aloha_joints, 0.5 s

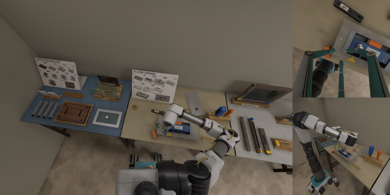R joints 46 52 -61 127 -120 94 -8, 358 -146 111, 9 3 -100, -28 -96 -6, 47, tips 0 -30 199, 25 15 200, -25 15 200. Torso joints 431. Base. Camera 48 -10 1159, 50 0 -87, -1 -100 0
[0.805, 0.914, -1.072, 2.213, -2.093, 1.645, -0.141, 0.27, 0.000, -0.030, 0.199, 0.025, 0.015, 0.200, -0.025, 0.015, 0.200, 0.431, 0.000, 0.000, 0.000]

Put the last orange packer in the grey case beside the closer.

[0.860, 0.764, -1.191, 2.246, -2.149, 1.695, -0.413, 0.27, 0.000, -0.029, 0.199, 0.025, 0.015, 0.200, -0.025, 0.015, 0.200, 0.431, 0.000, 0.000, 0.000]
